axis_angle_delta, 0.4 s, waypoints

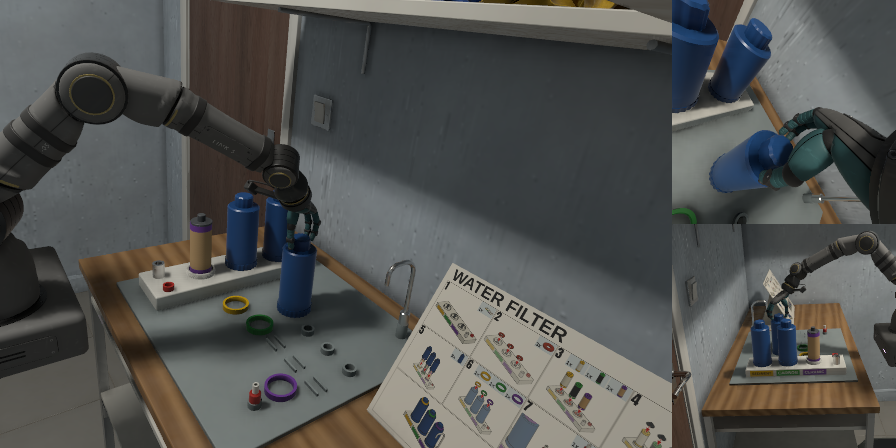R 599 -91 186, 0 0 -100, 94 34 0, 54, tips 13 6 104, 20 73 105, 5 73 105. Base. Camera 66 -805 608, 61 69 -39, 78 -62 12

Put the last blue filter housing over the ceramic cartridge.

position: 0.0 0.0 0.0; gripper: 2.2; thumb: 0.1 2.4 -0.3; index: 0.0 -1.4 -0.1; middle: 0.0 -1.3 -0.1
base: 0.0 0.0 0.0
